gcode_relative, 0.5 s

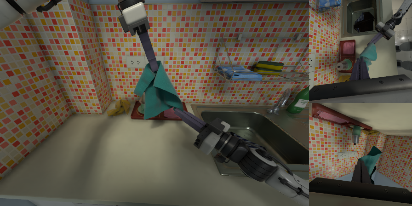R 524 -75 193, 73 68 10, -68 73 -1, 2. L 548 23 361, 23 -30 -93, -97 -13 -20, 2. Base. Head 3 31. Camera 160 4 453, 85 4 -52, 5 -100 0

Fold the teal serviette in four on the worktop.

T1 G91 G1 X3.0 Y-18.8 Z9.3 A-1.6 B1.7 C18.4 S2.9
T2 G91 G1 X0.2 Y-4.2 Z-5.4 A0.0 B0.0 C0.0 S3.5
